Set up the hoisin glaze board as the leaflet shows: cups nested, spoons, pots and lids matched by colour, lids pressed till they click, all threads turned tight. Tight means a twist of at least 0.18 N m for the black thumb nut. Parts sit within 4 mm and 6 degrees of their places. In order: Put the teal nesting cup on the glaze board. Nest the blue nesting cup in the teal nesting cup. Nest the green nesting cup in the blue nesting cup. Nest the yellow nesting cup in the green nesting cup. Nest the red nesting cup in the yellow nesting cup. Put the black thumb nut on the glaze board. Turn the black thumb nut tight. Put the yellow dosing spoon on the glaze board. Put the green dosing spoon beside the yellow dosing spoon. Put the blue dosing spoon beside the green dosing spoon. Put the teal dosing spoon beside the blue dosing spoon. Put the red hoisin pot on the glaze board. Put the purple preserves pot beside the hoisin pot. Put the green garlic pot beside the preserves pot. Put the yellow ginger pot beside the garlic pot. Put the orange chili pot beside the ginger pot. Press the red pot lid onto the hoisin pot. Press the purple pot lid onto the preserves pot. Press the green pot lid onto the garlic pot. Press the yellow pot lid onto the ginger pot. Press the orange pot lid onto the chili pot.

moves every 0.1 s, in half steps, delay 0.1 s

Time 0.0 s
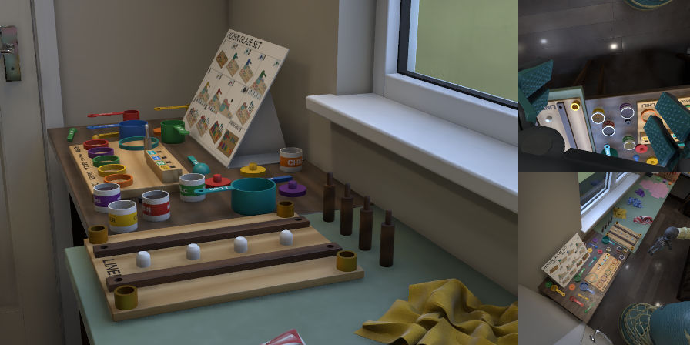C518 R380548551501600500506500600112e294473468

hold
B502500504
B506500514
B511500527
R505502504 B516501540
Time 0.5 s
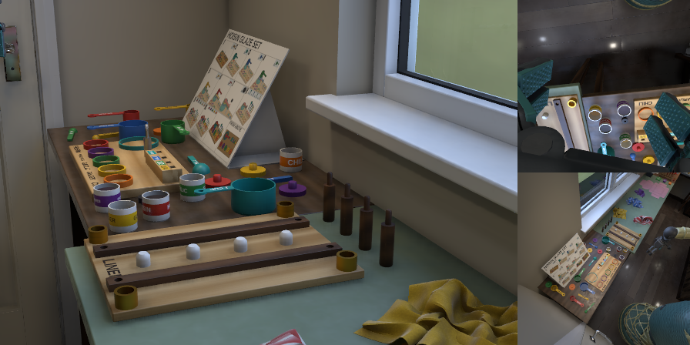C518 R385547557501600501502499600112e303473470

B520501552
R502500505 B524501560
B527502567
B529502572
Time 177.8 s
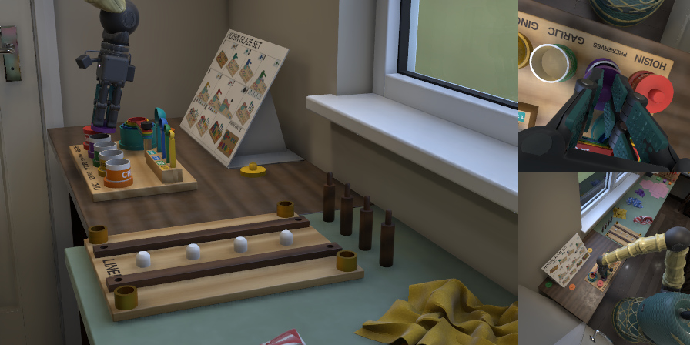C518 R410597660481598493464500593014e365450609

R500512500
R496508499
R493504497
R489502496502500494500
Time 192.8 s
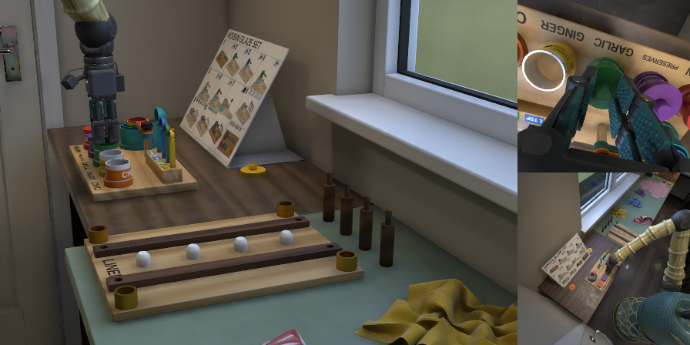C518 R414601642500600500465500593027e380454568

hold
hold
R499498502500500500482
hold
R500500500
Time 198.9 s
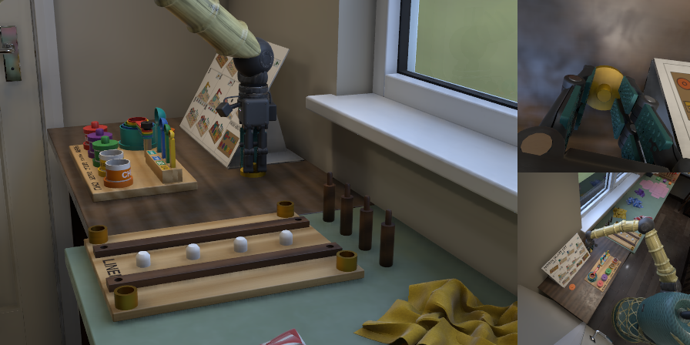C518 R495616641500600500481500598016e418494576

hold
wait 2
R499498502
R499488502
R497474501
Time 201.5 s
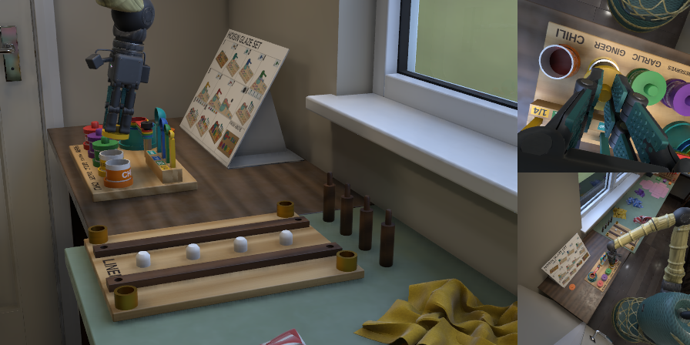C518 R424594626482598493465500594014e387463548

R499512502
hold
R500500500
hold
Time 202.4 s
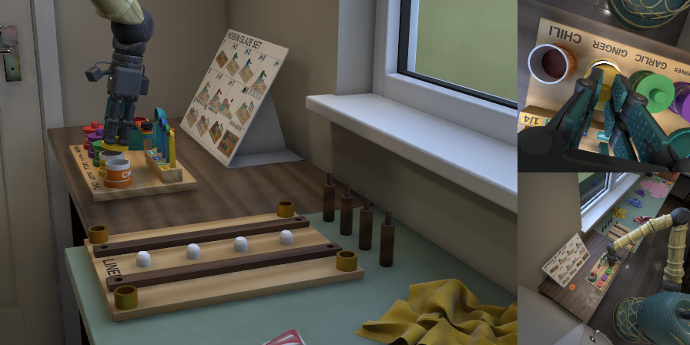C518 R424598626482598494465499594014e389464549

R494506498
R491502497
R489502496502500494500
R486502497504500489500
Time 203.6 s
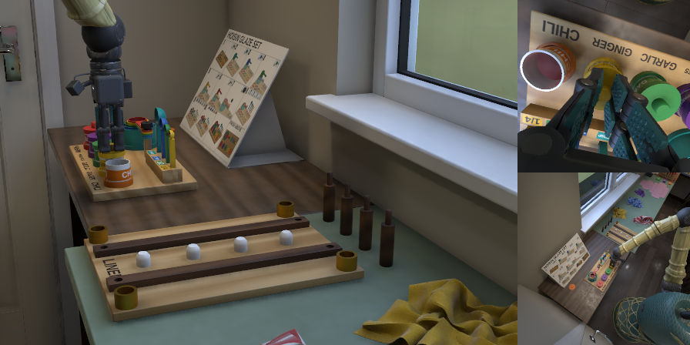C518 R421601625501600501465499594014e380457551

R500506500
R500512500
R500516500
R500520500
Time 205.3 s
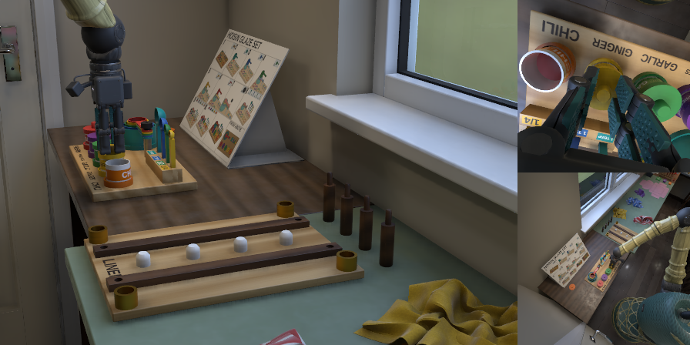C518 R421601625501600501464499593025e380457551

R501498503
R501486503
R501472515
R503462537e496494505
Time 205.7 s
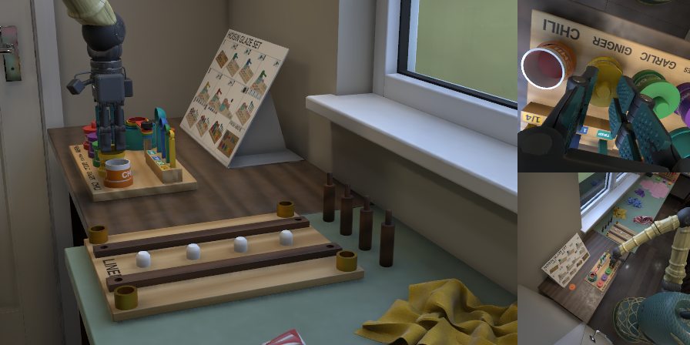C518 R421598626501600501464499593026e379456551

R508462565500500500506e506498530
R512468594e514498561
R511474613e519502580
R513476620e521506587
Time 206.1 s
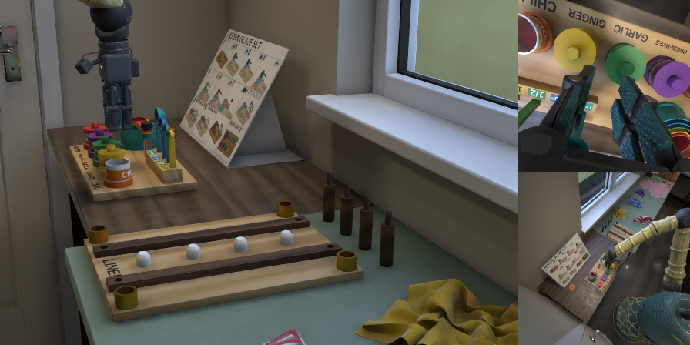C518 R423591645501600501464500593032e381455563

R513480620500500500500e520510589
R515486621e522516591
R515494621e523520594
R514504623e521526598
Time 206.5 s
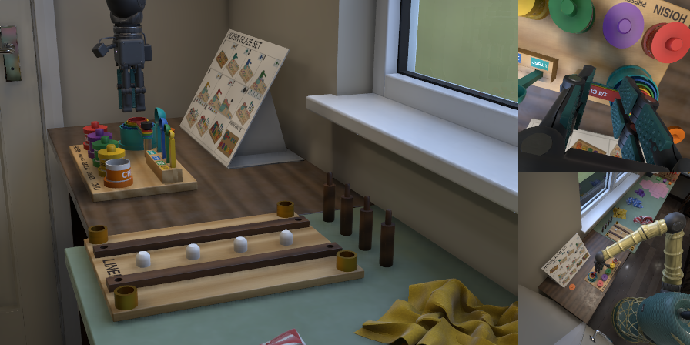C518 R426588671500600500464500593032e386458583

R513516620e522534602
R514526618e522542602
R514534616e522548602
R515542614500500500500e520554601
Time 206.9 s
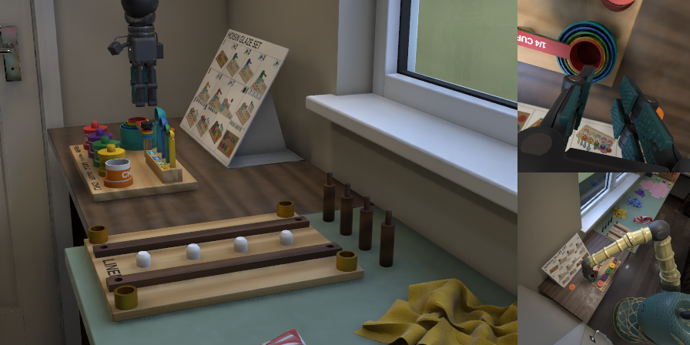C518 R429593698500600500464500593032e391467606

R513546614e518558601
R514546612e514562595
R512542600
R510536583
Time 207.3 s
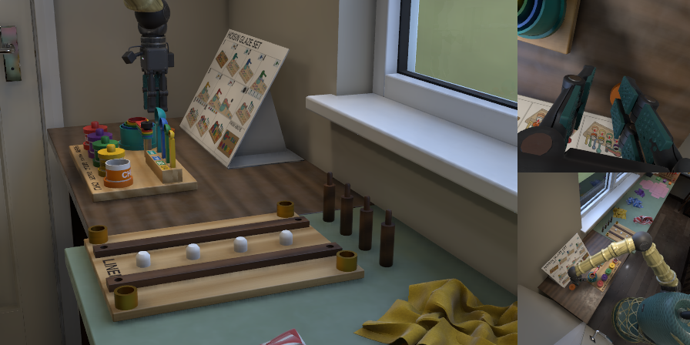C518 R432602722499600499464501593032e394481627

R508528558
R507522533
R504516512
hold
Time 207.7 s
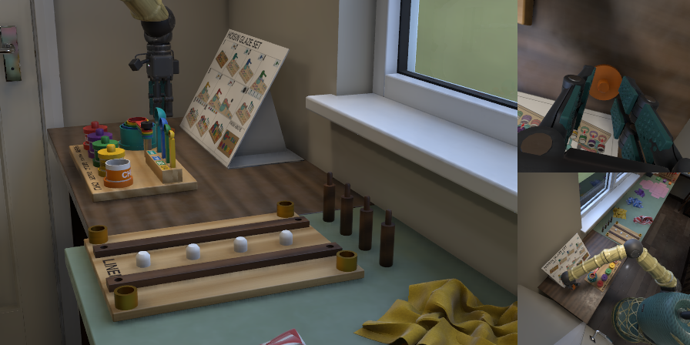C518 R433607731500600500464500593032e394487635

hold
hold
R504508501
R507520505
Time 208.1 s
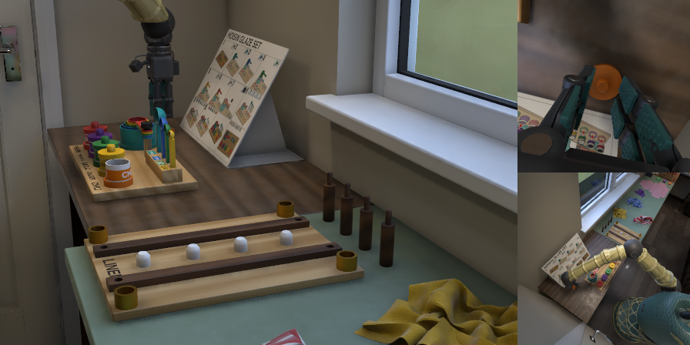C518 R434608731500600500464500593032e395488636

R504532506
R503538503
R502530501
R500520500
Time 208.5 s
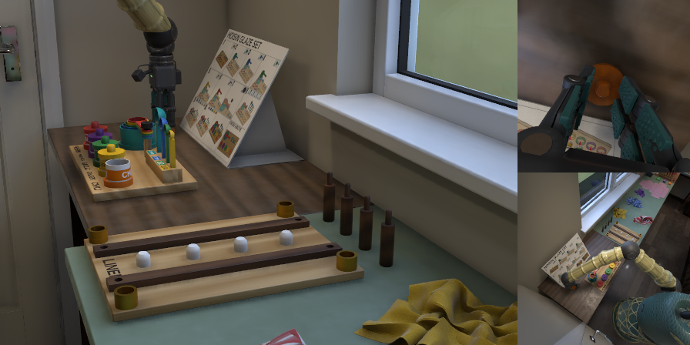C518 R434615731500600500464500593032e396492638

R500510500
R500502500500500500477
R500500500
Re507502494
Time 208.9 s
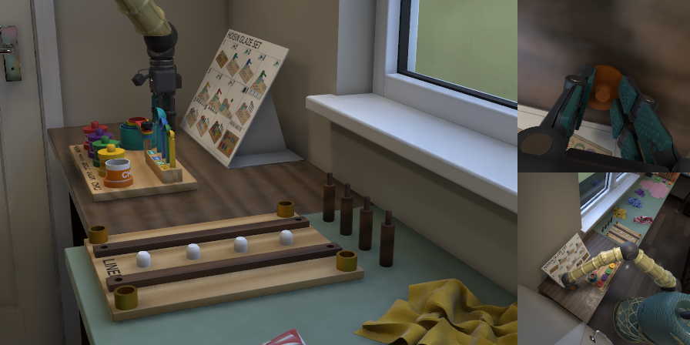C518 R434617731500600500464500593014e396492639

hold
hold
hold
R498498499
R498490499500500500490
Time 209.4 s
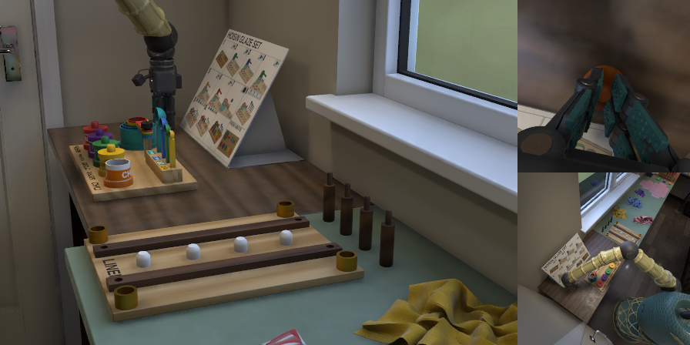C518 R434617731500600500464500593014e397493638

R500478496
R497462480
R494452459499500502500
R491446433499500504500
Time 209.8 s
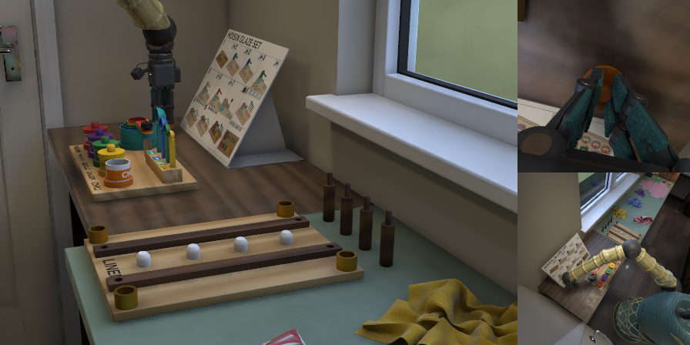C518 R434609727500600500464500593014e396486633

R490444411498500506500
R489440402498500506500e499444406
R488438400498500506500e496446401
R487440397498500506500e492448401
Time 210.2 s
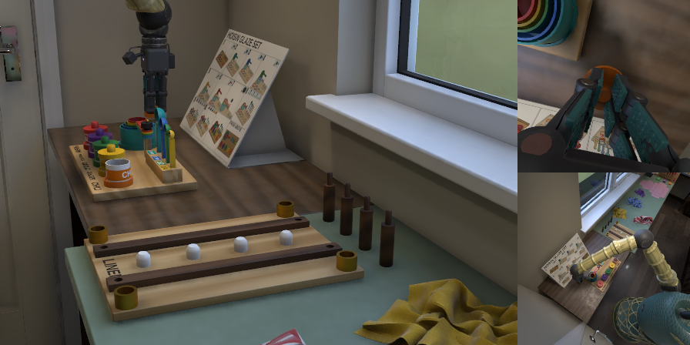C518 R431596706497600500464499593014e394473613

R487444397496500505500e489454402
R491452392496500505500
R492460388495500507500
R493468386497500507500
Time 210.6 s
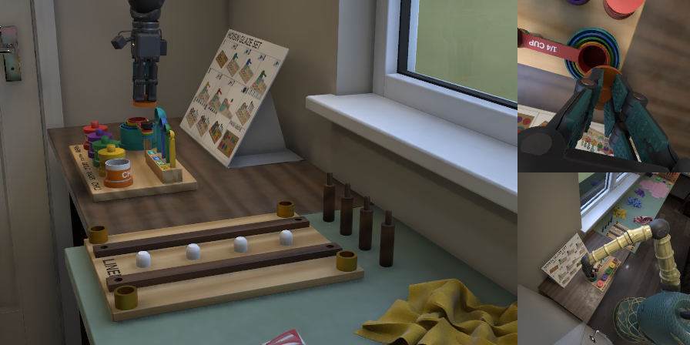C518 R429586683493600498464499593014e391464591

R496478383497500507500e491482397
R499490382e495490398
R501502381496500505500e494496402
R501512381495500507500e495504409
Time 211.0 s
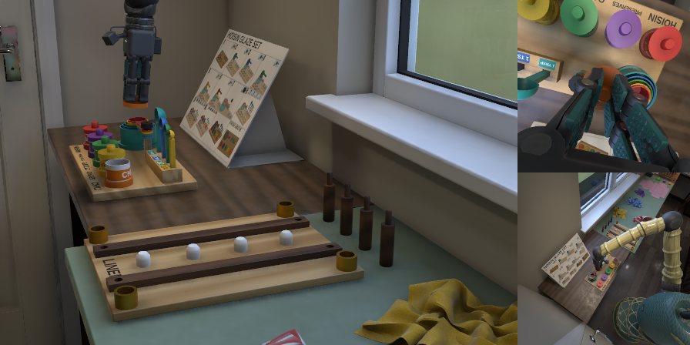C518 R428583657489599497465499594014e389461568

R503520384495500507500e497508411
R505526384496500505500e498512414
R506530385496500505500
R508530388496498505500
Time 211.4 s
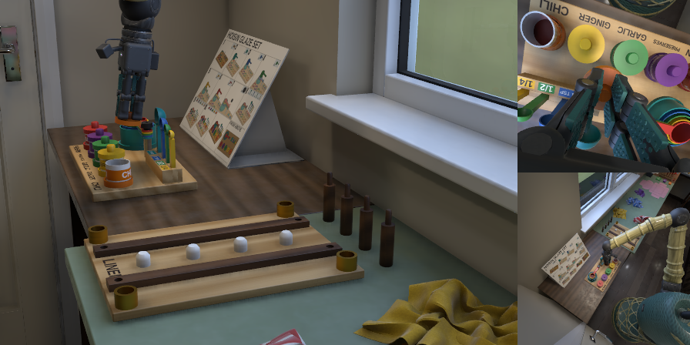C518 R429588632485599496465499594014e388464548

R506530393496500505500e494520423
R504526408497500503500
R506522427497500503500
R502520454
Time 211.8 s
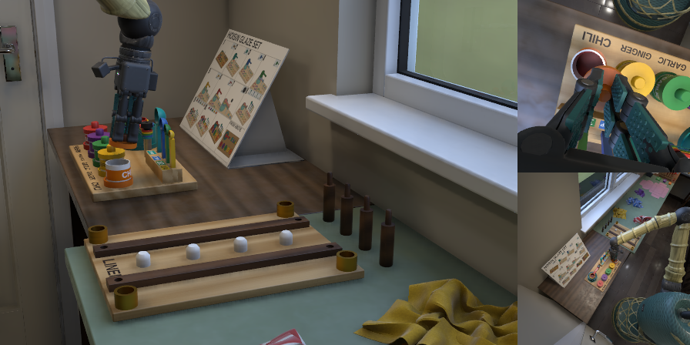C518 R430594611482598495465499594014e387467533

R501516479
R501510492
hold
hold
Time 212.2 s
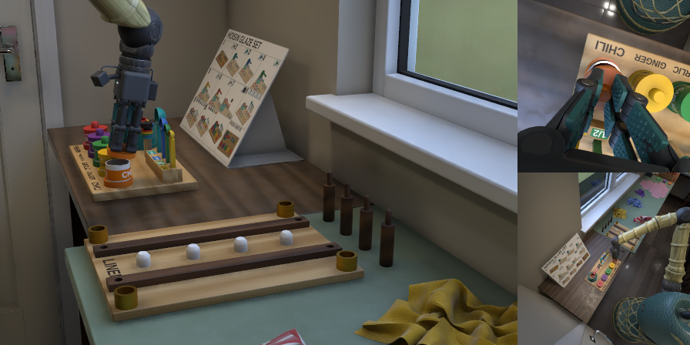C518 R430597608482598494465499594014e387468532

hold
R502504501
R500508500
R500512500
R497512501
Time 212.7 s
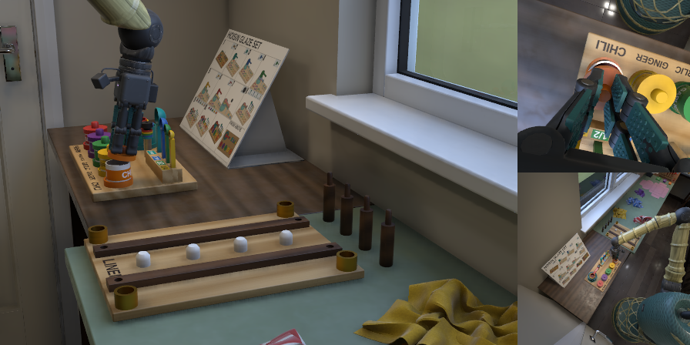C518 R431598608482598494465499594014e388468533

R496508500
R493504497
R489502496502500494500e490498486
R487502495504500489500
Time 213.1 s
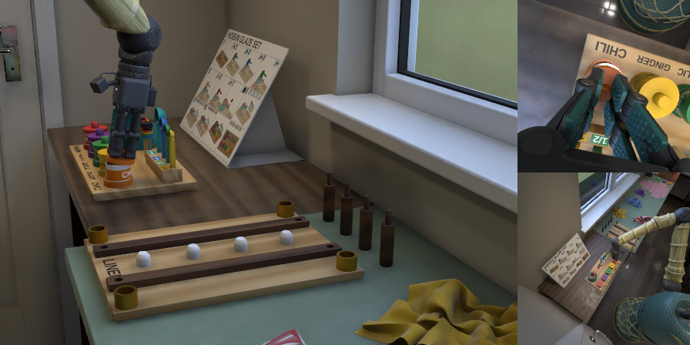C518 R429600608483598494465500594014e387468532

R487502495506500483500
R490502498508500478500
R496504500508500479500
R499502502506500485500
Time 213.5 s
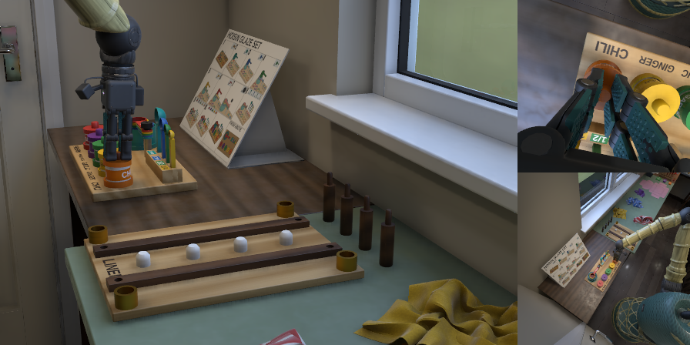C518 R427601607498600500464500593014e381464531

hold
hold
R500506500
R500512500
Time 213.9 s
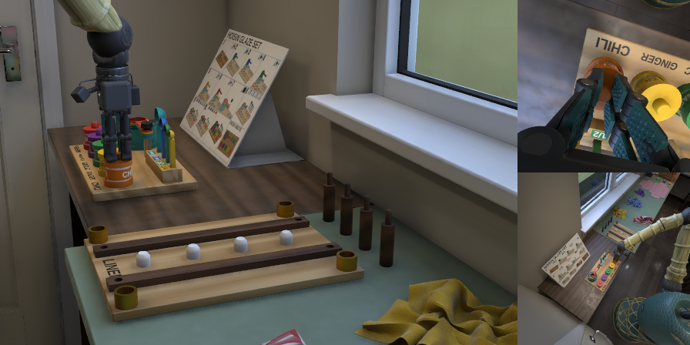C518 R427601607500600501465500594014e380463531

R499514502
R501518503
R502520501
R502522501
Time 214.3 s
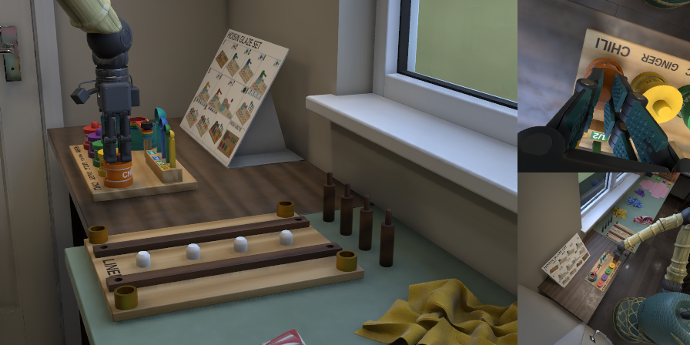C518 R427601607501600500465500593014e380463532

hold
R500520500
R500512500e507508494
R500504500e502506490
R500502500e501502496
Re502500501
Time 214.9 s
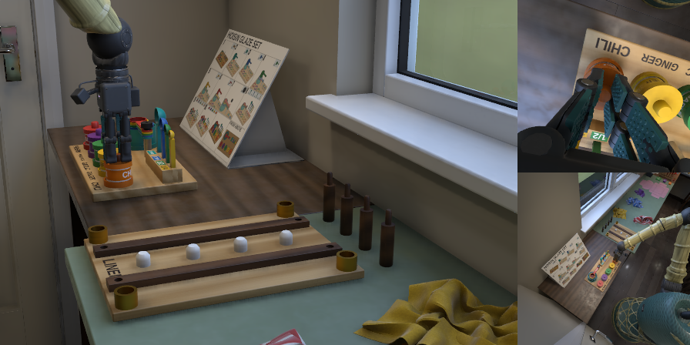C518 R427601607501600501464499593014e380463531

hold
hold
R500500500
hold
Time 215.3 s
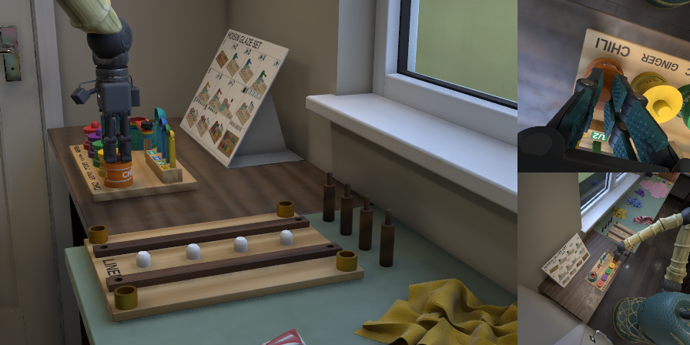C518 R427601607501600501464500593014e380463531

hold
hold
R500500500500500500512
hold
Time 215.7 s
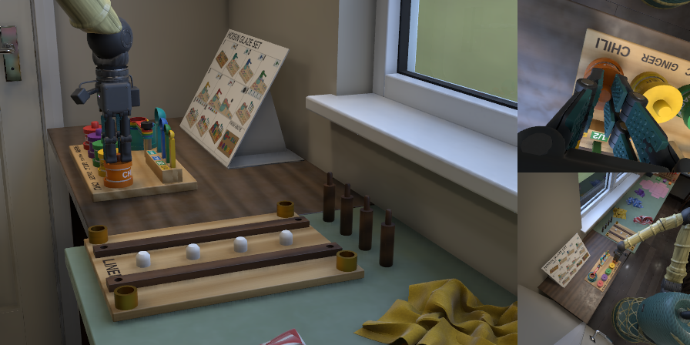C518 R427601607500600501464499593018e380463530

hold
hold
R499498502
R499488502
R501472503
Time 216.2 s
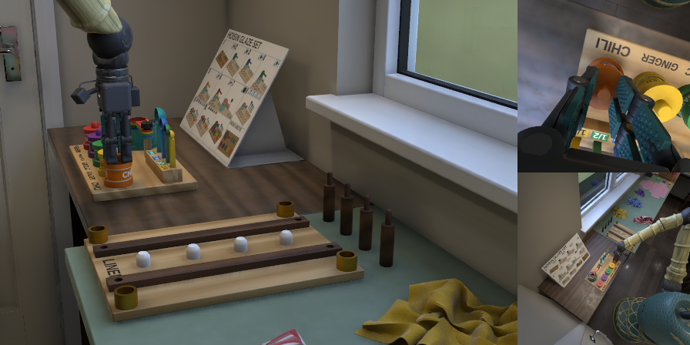C518 R427601607500600501465499593026e379463530

R502450505
R506428513e472490479
R514410525e472488483
R520400533500500500540e475486497
